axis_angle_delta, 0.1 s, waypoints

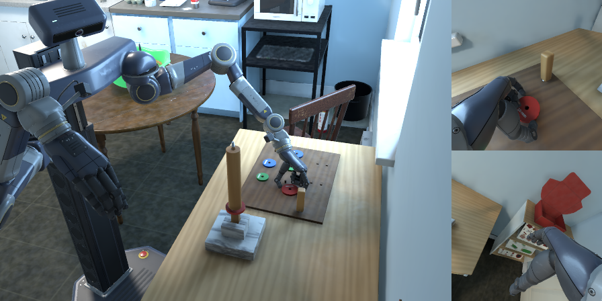R 485 -340 428, 0 0 -100, 100 0 0, 96, tips 15 -12 123, 21 106 124, 4 106 125, -13 107 122, -28 104 102. L 600 318 17, 3 -47 -88, -100 -7 0, 39, tips 15 -10 115, 15 -84 117, 6 -44 74, -9 -41 66, -21 -39 60. Base. Camera 1034 -708 933, -46 69 -56, 84 54 -4

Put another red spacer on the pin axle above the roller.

right position: 0.1 0.0 0.0
left position: 0.0 0.0 -0.1; rotation: -0.66 0.75 -0.08 0.2; gripper: 3.7; thumb: 0.0 -0.2 -0.4; index: 0.0 0.4 -0.7; middle: 0.0 0.0 0.0; ring: 0.0 0.0 -0.1; little: 0.0 0.0 -0.1
base: 0.0 0.0 0.0
